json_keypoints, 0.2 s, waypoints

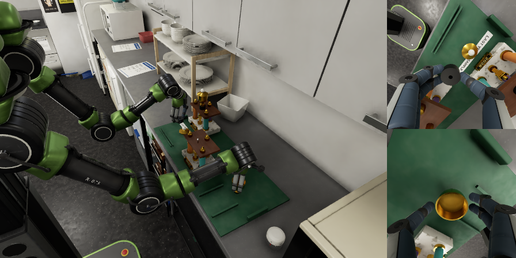R 699 -233 1076, 0 0 -100, -73 -68 0, 66, tips 0 -42 146, 12 41 146, -12 41 147. L 628 191 1161, 0 1 -100, 88 48 1, 27, tips 0 22 145, 12 -23 147, -12 -21 146. Base. Camera 241 -701 1856, 36 70 -62, 89 -46 -1
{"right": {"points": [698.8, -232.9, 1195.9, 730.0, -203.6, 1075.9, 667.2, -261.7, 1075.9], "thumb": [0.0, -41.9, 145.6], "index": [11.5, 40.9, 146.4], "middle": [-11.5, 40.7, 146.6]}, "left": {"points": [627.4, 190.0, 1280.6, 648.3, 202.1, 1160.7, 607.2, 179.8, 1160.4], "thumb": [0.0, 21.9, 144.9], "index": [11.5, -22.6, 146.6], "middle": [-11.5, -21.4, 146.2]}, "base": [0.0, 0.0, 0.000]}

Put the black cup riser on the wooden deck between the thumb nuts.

{"right": {"points": [698.7, -232.9, 1196.0, 730.0, -203.4, 1076.0, 666.9, -261.9, 1076.0], "thumb": [0.0, -42.2, 145.6], "index": [11.5, 41.2, 146.4], "middle": [-11.5, 41.1, 146.6]}, "left": {"points": [628.2, 130.3, 1306.8, 642.3, 138.7, 1186.9, 614.1, 123.3, 1186.8], "thumb": [0.0, 14.5, 142.6], "index": [11.5, -15.5, 144.5], "middle": [-11.5, -15.9, 144.6]}, "base": [-0.1, 0.1, 0.000]}
